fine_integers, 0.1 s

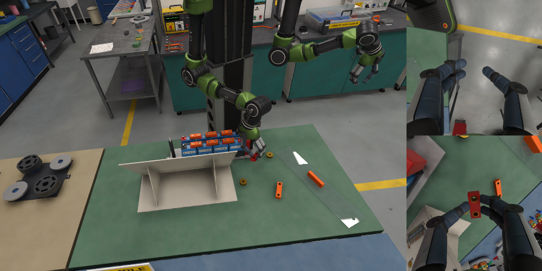R 358 -158 114, 38 8 -92, 82 44 37, 14, tips 0 -15 145, 12 16 147, -12 17 146. L 338 441 266, 0 0 -100, 31 95 0, 29, tips 0 24 145, 12 -22 146, -12 -22 146. Base. Camera 862 -603 859, -67 28 -69, 45 89 -7
35788,-15753,11408,14765,24121,3937,1442,0,-1505,14509,1152,1637,14659,-1152,1657,14617,33800,44091,26618,-4923,-31024,47,2898,0,2377,14541,1151,-2215,14624,-1151,-2249,14629,0,0,0

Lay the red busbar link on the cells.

34924,-15823,12364,11750,25545,3328,33,0,2,13905,1152,395,14209,-1152,372,14091,33812,44093,26616,-4923,-31029,37,2903,0,2382,14537,1152,-2196,14625,-1151,-2257,14623,-5,5,2
